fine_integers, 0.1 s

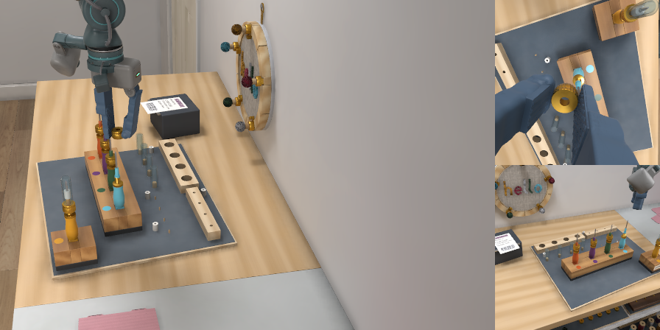R 495 109 251, 1 0 -100, -94 33 0, 24. Base. Camera 625 -1000 822, 11 86 -51, 99 -10 4
49497,10946,25117,-18145,25553,-11,2378,0,0,0

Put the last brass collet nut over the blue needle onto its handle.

48528,12956,24200,-20310,23883,0,2,15,4,-1
